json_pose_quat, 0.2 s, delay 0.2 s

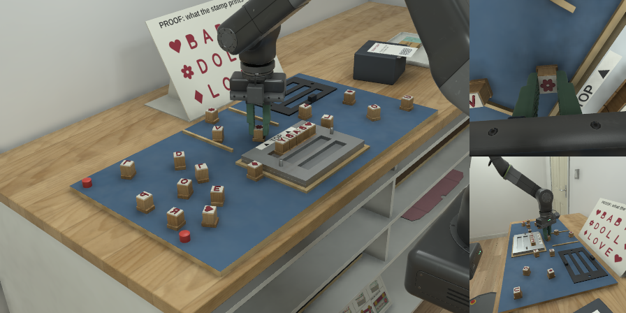R 584 -36 39, 0 0 -100, -88 -47 0, 19. Camera -111 864 604, 57 -67 -48, -77 -63 -4
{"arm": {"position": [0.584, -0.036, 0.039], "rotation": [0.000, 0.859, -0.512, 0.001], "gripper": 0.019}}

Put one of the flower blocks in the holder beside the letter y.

{"arm": {"position": [0.577, -0.032, 0.082], "rotation": [0.000, 0.847, -0.531, 0.001], "gripper": 0.000}}
